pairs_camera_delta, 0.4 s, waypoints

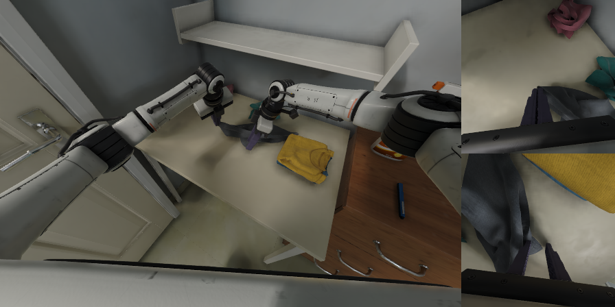R 83 -44 662, -27 56 79, -19 77 -61, 36. L -59 -137 667, -1 26 97, 85 -51 15, 2. Base. Head 3 52. Camera 1309, 0 -62 -78

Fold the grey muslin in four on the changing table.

R: position x=-2 y=+5 z=+6 grip=-6 | L: position x=+0 y=+0 z=+0 grip=+2 | base forward=+0 left=+0 turn_left=+0.0 | head pan=+0.1 tilt=-0.1
